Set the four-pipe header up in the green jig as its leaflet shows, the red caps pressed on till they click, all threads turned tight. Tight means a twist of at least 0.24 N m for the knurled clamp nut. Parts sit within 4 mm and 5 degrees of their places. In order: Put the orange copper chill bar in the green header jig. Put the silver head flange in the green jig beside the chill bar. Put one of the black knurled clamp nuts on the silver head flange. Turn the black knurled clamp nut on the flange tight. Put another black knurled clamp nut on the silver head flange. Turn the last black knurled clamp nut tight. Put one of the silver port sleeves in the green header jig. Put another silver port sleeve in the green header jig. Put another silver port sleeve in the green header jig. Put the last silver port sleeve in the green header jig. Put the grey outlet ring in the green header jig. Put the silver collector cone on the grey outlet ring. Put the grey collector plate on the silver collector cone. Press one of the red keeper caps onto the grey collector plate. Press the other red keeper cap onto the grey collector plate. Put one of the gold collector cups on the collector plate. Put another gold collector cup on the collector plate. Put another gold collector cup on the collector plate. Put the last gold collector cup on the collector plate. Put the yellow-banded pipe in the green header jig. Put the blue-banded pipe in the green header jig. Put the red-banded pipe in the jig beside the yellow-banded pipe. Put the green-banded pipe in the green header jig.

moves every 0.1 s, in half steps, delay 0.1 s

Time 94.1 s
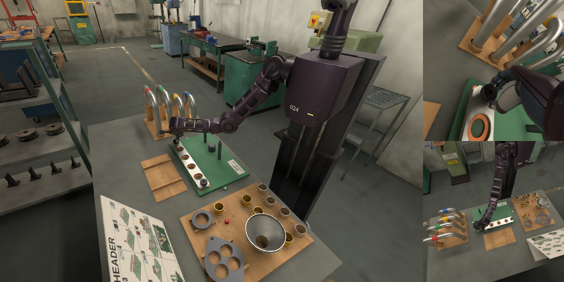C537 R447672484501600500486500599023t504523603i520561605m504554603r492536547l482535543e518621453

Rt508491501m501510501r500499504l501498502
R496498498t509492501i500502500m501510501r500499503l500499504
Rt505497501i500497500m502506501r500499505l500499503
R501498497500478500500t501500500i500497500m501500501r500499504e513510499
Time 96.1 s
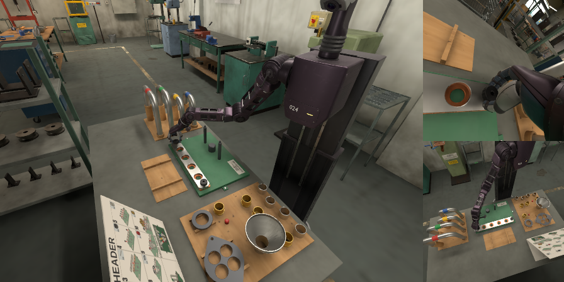C537 R445672484500600500400500503030t512517604i520559605m506560606r492534556l482533550e535623481

Ri500501500m500499500
Rt501511498i499496499m500494498r500500499
Rt502522494i499491498m499489496r500500497l500500498
Rt502526492i499488497m499487495
hold
R501498497500520500500t502525491i498487496m500486495r500500498l500500498
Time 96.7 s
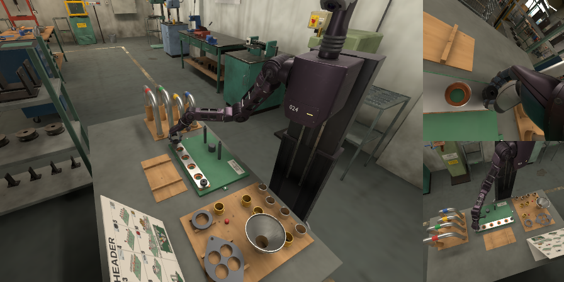C537 R446672484500600500400500503026t512520604i520559605m505558605r492534553l482533548e535623481

R501498497500558500500r500500498
R501498497500588500500r500500498l501500498
R499498498502602499500t506527490i498486496m499485494r500500498l500501498
R500498500502606499500t511527490r500500498
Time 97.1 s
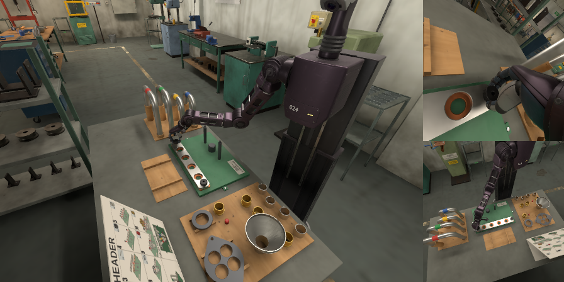C537 R445672484500600499413501549023t503522603i520556604m506559605r492533551l483533546e533627467

R503498501503606501500t516527490i498489497m499484494r500500498l500500498
R506496501503586501500t520527490r500501498l500500498
R506496501502548499500t525527490m498483493
Rt528527490m497482492l500501499
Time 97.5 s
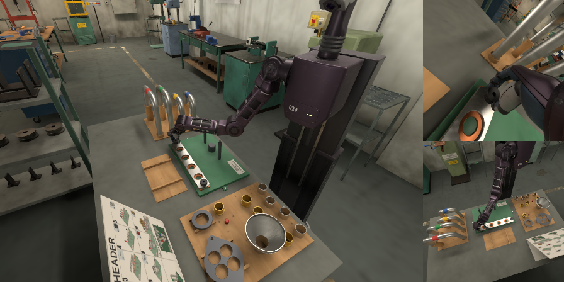C537 R445672484499600500450500587019t496524601i522553604m507559605r492534548l482534543e525625453

R508496502
Ri496491497r499501499
Rt519522494i498493498m498486495
R508498502t508507500i499498499m499495499r500501500
R508500502501506497500t500499500i500501500m500501500r501499501
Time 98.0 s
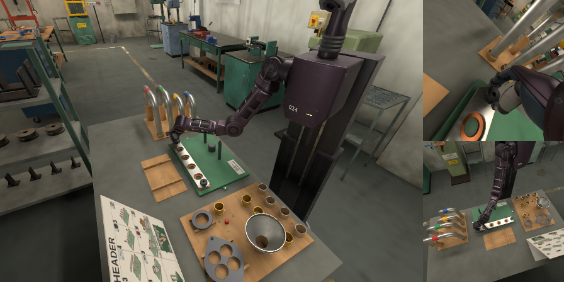C537 R445672483499600500451500587020t496524601i522553604m506560606r492535547l482535543e525625453

Rt500496500i500503500m500503500
R507500503t501494500i500505500m500504500
Rt509486502i499512500m500509499r500500502l500499503
R504496502t512489503i499513501m499508500r499501504
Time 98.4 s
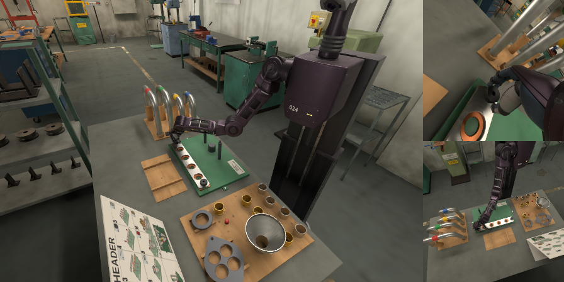C537 R445673484500600500453500588033t498518602i523560604m506565606r493534549l482534543e525625453

R502470499t512494503i497510501m499502500r499500504l500500504e496498486
R501438497t509495502i498506501m499502500l500500503e491496468
R501408497t505495501i498504500m500503500r500500502e483490447
R502392499t503495500r500500502e471480435
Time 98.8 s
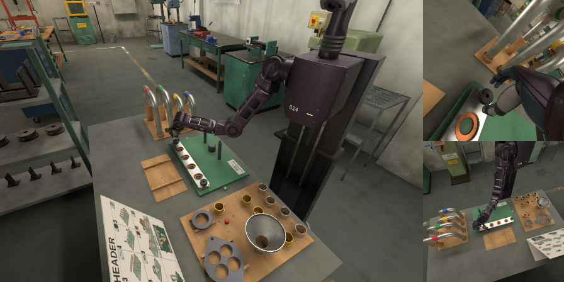C537 R445663484500600500453500588050t511508605i520571606m505571605r492534553l482534548e523624448

R502384499l500500501e460468429
R502390499r500500502e454460435
R503428501t501500500e466468458
R502468499
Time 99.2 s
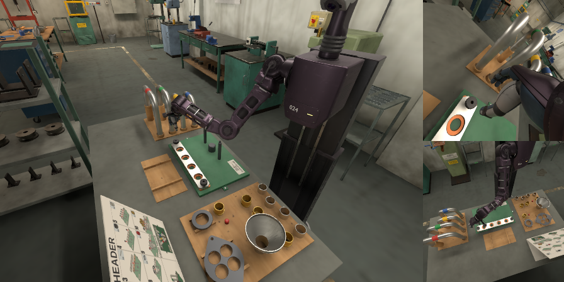C537 R446643484500600500453501588055t512506605i520573605m506573606r492534555l482534549e516618435

hold
Rl501499501
Rr500499500
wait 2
R503498501
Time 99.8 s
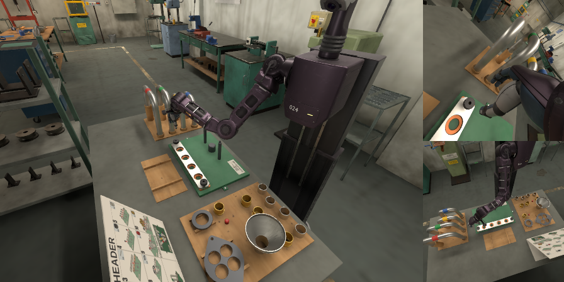C537 R446642484501600500453500588055t513506605i520573605m506573606r492533555l482533550e515618435

hold
hold
R502498499
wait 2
R502498499501498502500
R499492498504494502500
R496484498512488504500e512510511
R493474493519480504500e520518520
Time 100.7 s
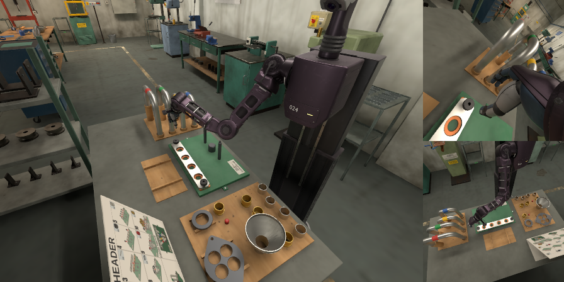C537 R445641484499600503450497586055t513506605i520573605m506573606r492533555l482533550e516618436

R489466483528470506500e531526530
R487460468533458507500e541532538
R488464444539446509500e550536546
R496472415541432505500e562540553
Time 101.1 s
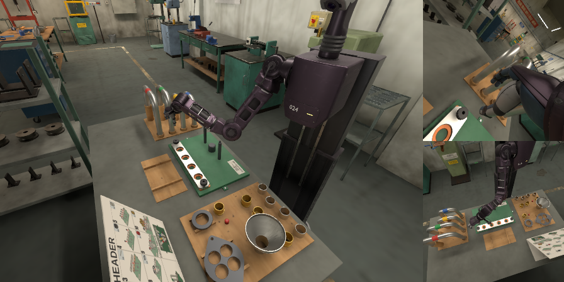C537 R442634479491597523430477568055t513506605i520573605m506573606r492533555l482533550e524624442

R511490382542422502500e571538559
R534512355538414497500e580534567
R566540331535404492500e589528574
R607566317528398485500e594520578
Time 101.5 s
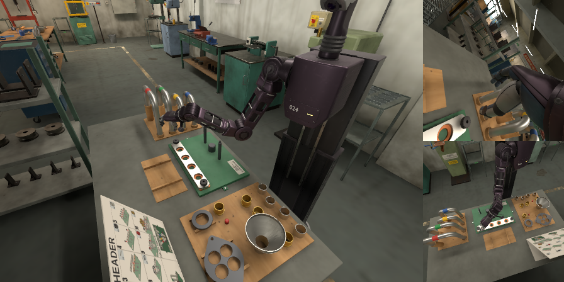C537 R447635453474588539406467512055t513506605i520573605m506573606r492533555l482533550e539631454

R650586315521396477500e598512580
R693596326514396470500e598502580
R731596345507398462500e598492580
R753580373499406458500e591482577
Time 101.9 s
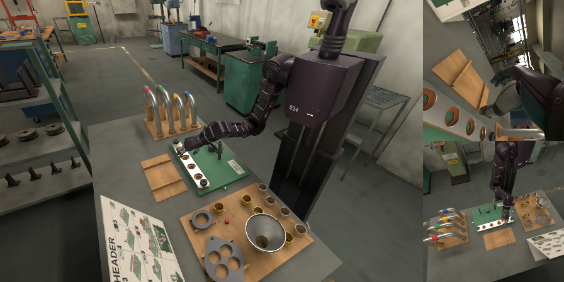C537 R480652420465589528417485446055t513506605i520573605m506573606r492533555l482533550e558632469

R764560402493414455500e586474573
R758536429488426455500e578468567
R737514452487438456500
R704496471486450459500
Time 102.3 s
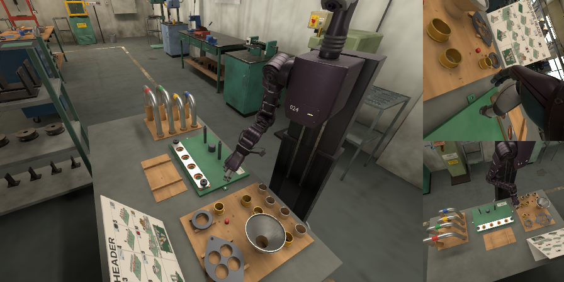C537 R530660404482598509453500412055t513506605i520573605m506573606r492533555l482533550e574627481

R662486483488462465500
R615484491490474473500
R570488494494484483500
R528494496
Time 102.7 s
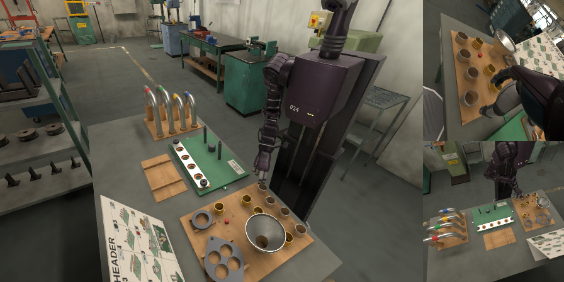C537 R555658401499600501471500404055t513506605i520573605m506573606r492533555l482533550e580622487

hold
hold
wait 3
R498502497
hold
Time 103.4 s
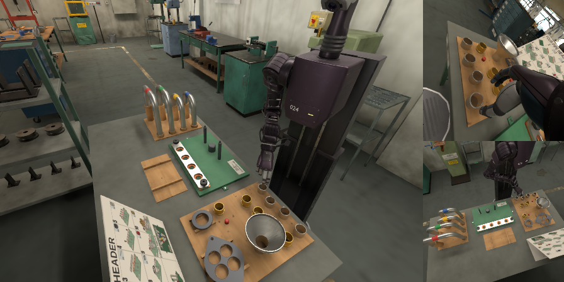C537 R556658401500600500472500404055t513506605i520573605m506573606r492533555l482533550e579622487

hold
hold
R501530497
R502560496
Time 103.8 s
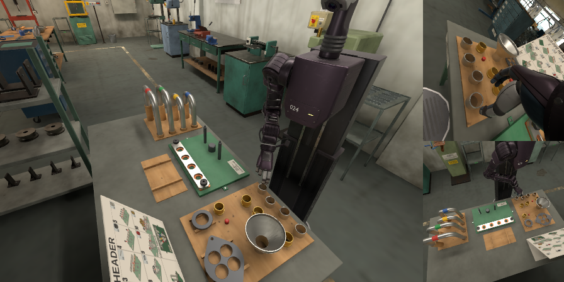C537 R556658401500600500472500404055t513506605i520573605m506573606r492533555l482533550e579622487

R502578496
R501576497497498499500t500505500i500495500m500495500
R501558497
R500538500i500495500m500495500
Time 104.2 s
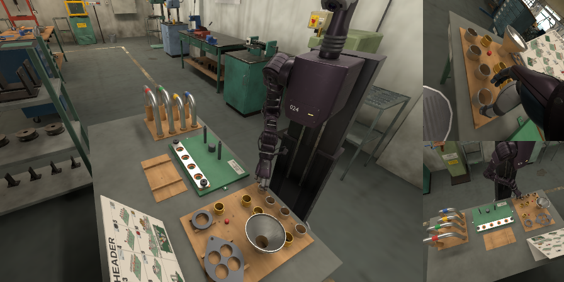C537 R556672401500600500472500404050t513508605i520570605m506571606r492533555l482533550e578622488

R502520499t500504500i500495500m500495500
R501510497t500504500i500495500m500495500
R501504497t500504500i500495500m500494500
Rt500504500i500495500m500494500
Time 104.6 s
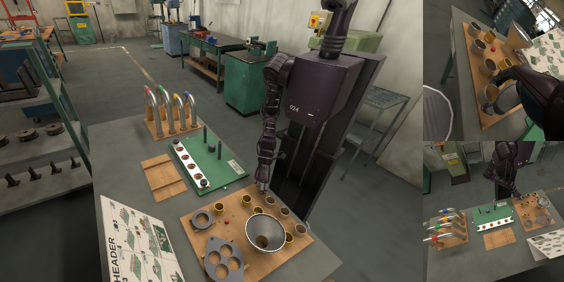C537 R556676401500600499473499404039t513513605i520564605m506565606r492533555l482533550e578622488

Rt500499500i500495500m500499500
Rt500502500i500499500m500498499
Rt500507499i500499500m500497499r500500499
Rt501511498i500498499m500495498r500500497l500500498
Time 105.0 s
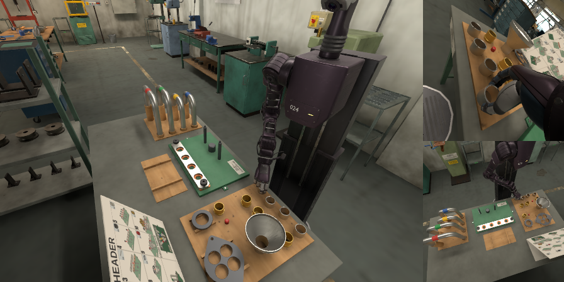C537 R556676401500600499473499404037t513513605i520562605m506563605r492533555l482533550e578622488

Rm500496499
Ri499496499m500494499
Rt500509499r500500498l500500498
R501498497r500500498
R501482497r500500498l501500498
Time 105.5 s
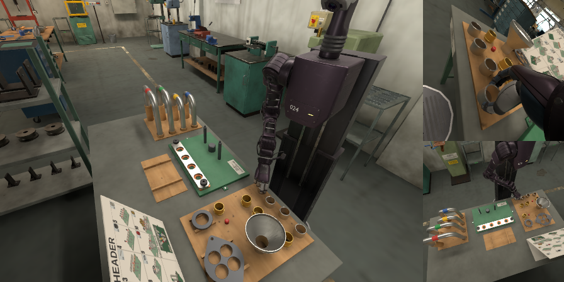C537 R556676401500600499473499404036t513514604i520562605m506563606r492533552l482533547e578622488

R496464500501502502500
R475448513503512501500i500496500r500500498l500501498
R450442529503524501500
R424452548504532502500t500511498i500495499m499494498r500501498
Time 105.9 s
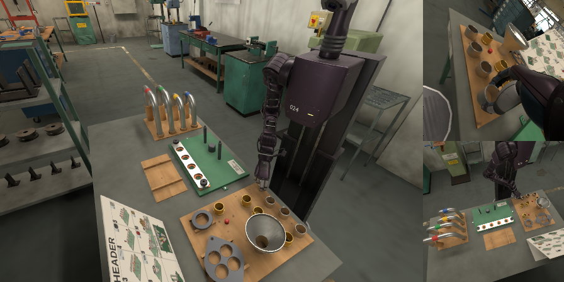C537 R553669403500600500468500405036t513514604i520562605m506562606r492533550l482534545e578621490

R410470559504534502500t500513498m499493498l500501499
R401488565504536502500i499495499l500501499
R397496565504536502500m500493498r499501499
R395502566505538504500
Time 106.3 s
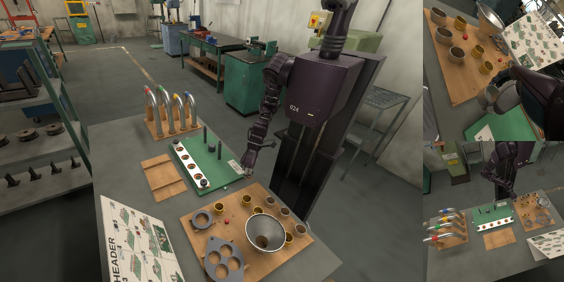C537 R536663415499600502447501415035t513514604i520561605m505562606r492534548l482535544e574618495

R396504568505538504500l500500499
R398504567505536504500
R398504567505536504500r500501499
R395502566505536504500
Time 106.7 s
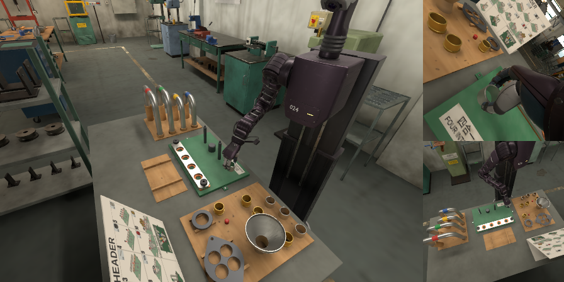C537 R516664428498600505428502431035t513514604i520561605m505562606r491535548l482535543e569616499

R397500565505538504500
R396498568505538504500
R398498567505538504500
R398498567505536504500
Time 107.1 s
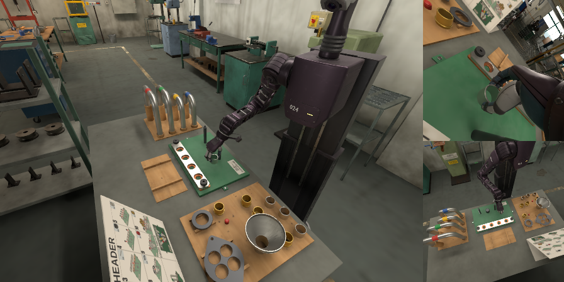C537 R495664442498600508413502451035t513514604i520561605m505562606r491536547l482535543e562617498

R395498566505536504500
R395498566505536504500
R398500567505536504500t499513498r500501500
R398504567505536504500
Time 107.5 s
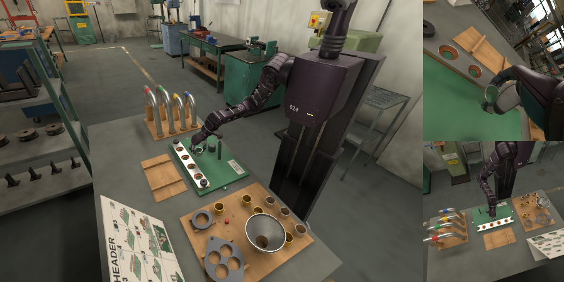C537 R475664455499599511404501473035t513514604i520561605m505562606r491536547l482535543e552618495

R400508566504536502500
R409514558504534502500
R422518549504530502500
R454514529504518502500
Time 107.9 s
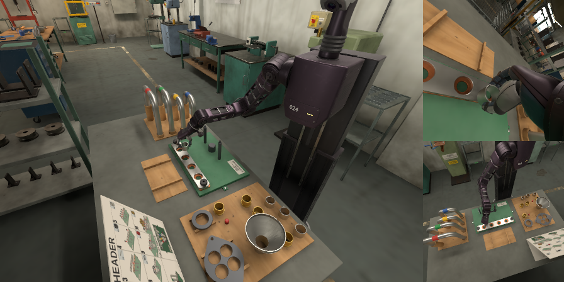C537 R457666468500599512400501497035t512514604i520561605m505562606r491536547l482535543e541620490

R483504511
R500500500
hold
R501500497501500502500
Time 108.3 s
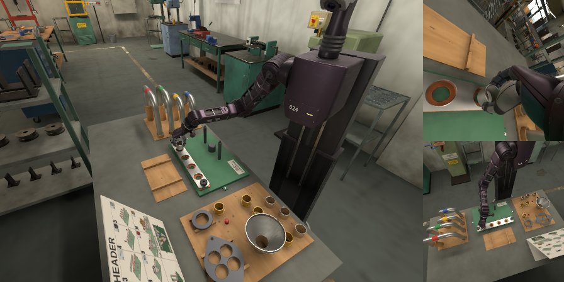C537 R453667471500599513400500502035t512514604i520561605m505562606r491536547l482535543e539620488

hold
hold
R501504497499500503500
R500510496
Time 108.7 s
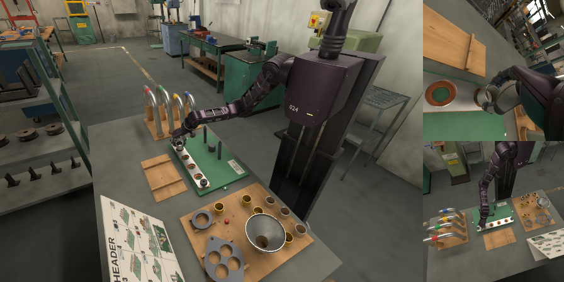C537 R452668471500599514400499502035t512514604i520561605m505562606r491536547l482535543e539620488

R500512496
R500508496
R501506497497500502500
R502504496491500501500
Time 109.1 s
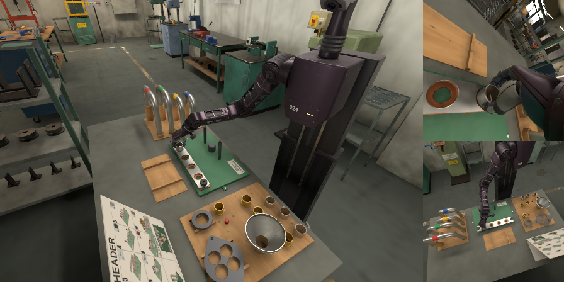C537 R452670470499599513400498502035t512514604i520561605m505562606r491536547l482535543e539621487

R502504499486500500500
R501504502481500500500
R502508506484500501500
R502512506488500500500
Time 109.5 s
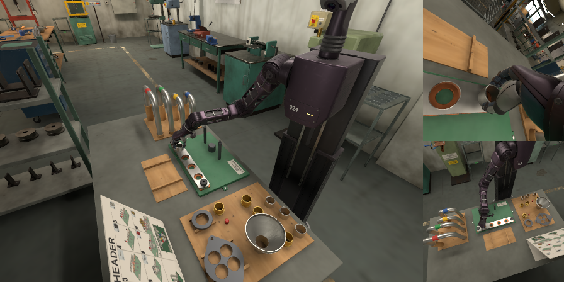C537 R452671470498600503400498502035t512514604i520561605m505562606r491536547l482535543e540620489

hold
R500502500498500501500
hold
hold
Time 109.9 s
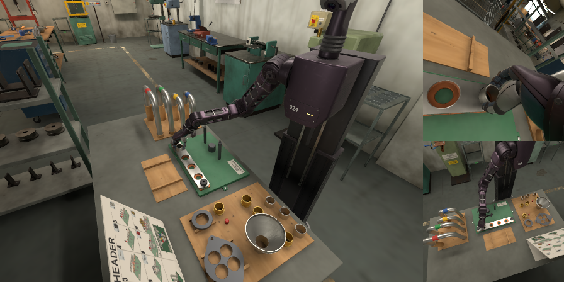C537 R452673471498600500400498502035t512514604i520561605m505562606r491536547l482535543e541620489

hold
hold
R503498498t502513498i500494499
hold
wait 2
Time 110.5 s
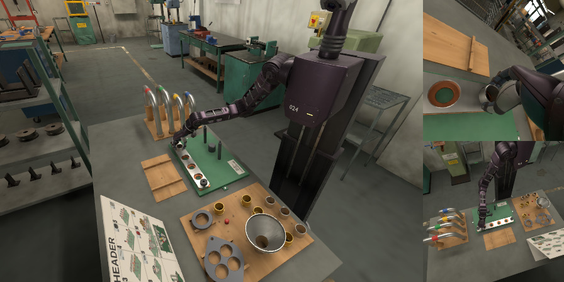C537 R452673471498600500400498502035t513514604i520561605m505562606r491536547l482535543e541620489

Rt500510499i499496500m500494499
R501496497t500503500i500499500m500498500
Rt500499500i500501500m500501500
R502492499t500497500i500503500m500503500
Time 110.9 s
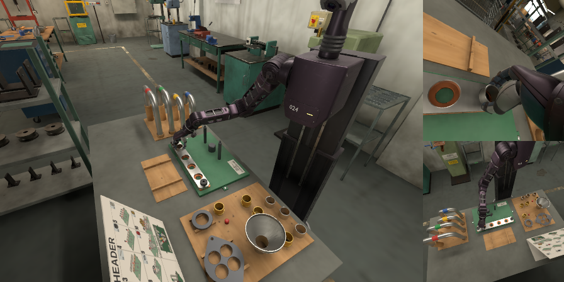C537 R452672471498600500400498502037t513513605i520562606m505563606r491536547l482535543e541620489

R502474499t500495500i500505500m500505500
R505452497500498500500t500499500i500503500m500502500r500500501l500500501
R523440481500488500500t500493500i500508500m500508500r500498502l500499503
R546440464500476500500t500495500i500507500r500499503l500499502
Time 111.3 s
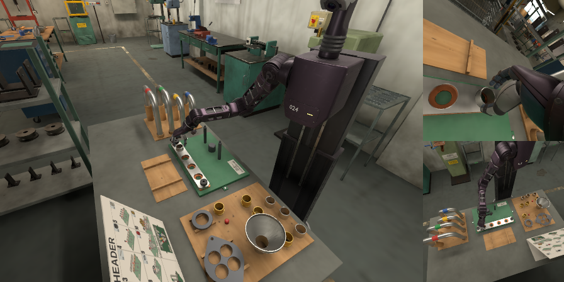C537 R454665470498600500400498500045t513509605i520567606m505568606r492536548l481535544e542618492

R567454446500468500500t500496500m500505499r500498505l501499504
R582470434499464498500r500500504l500500503
R591488426501462497500r500500502l500500503
R591498423501462497500r500500502
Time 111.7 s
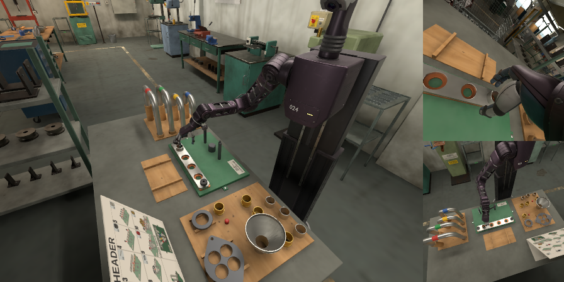C537 R468658458498600500403498477055t513505605i520572606m505573605r492535553l481534548e550616498

R593506422499462498500l500500501
R593510422499462498500r500500502
R592512425500464500500l501500501
R591512423500462500500r500500501
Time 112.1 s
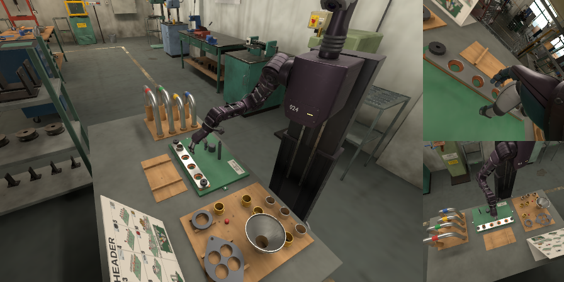C537 R486659444498600500411498454055t513505605i520572606m505573605r492534554l481534549e558616499

R590512424499462498500
R591510423499462498500r500499501l500499501
R592508425499462498500
R591506423499462498500
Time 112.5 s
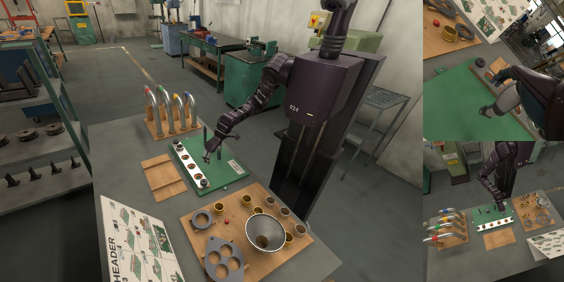C537 R503661430499600499426498433055t513505605i520572606m505573605r492534556l482533550e563617498

R590506424500462500500
R590506424500464500500
R592506425501464497500
R590506424501464497500
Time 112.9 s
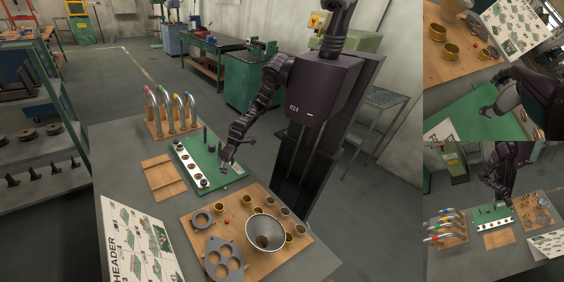C537 R521662415499600499444499417055t513505605i520572606m505573605r492534556l482533550e565620494

R590506424500462500500
R590508424500462500500
R590508424499462498500
R590510424501464497500
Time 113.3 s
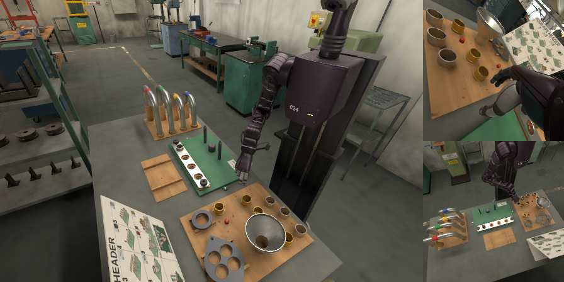C537 R539664401499600499467499406055t513505605i520572606m505573605r492534556l482533550e567625486

R591512426501464497500
R589512427500464500500
R579514434500466500500
R566516444499470498500
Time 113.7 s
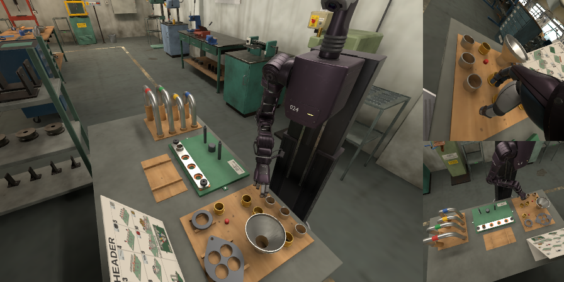C537 R556666387499600500490500400055t513505605i520572606m505573605r492534556l482533550e569630475

R540512465
R516506485
R503500498500498500500
R500500500
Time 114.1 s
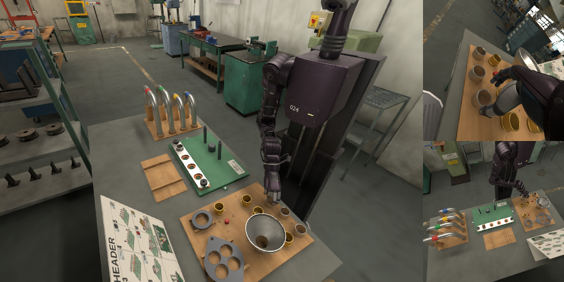C537 R561668383500600499498499400055t513505605i520572606m505573605r492534556l482533550e569631472

hold
R499512498
R497532499502502499500
R497542499t500504500i500496500m500495500
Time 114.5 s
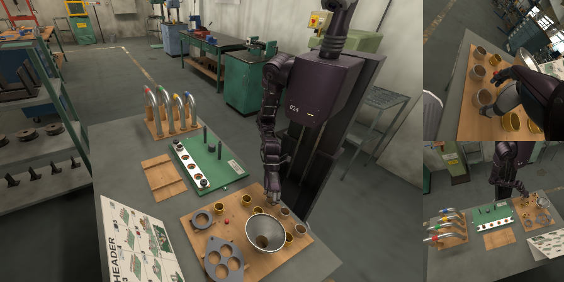C537 R561670383500600500498500400055t513505605i520572606m505573605r492534556l482533550e568631472

R499538498
R500526500t500504500i500496500m500495500
R502516499t500504500i500495500m500495500
Rt500504500i500495500m500495500
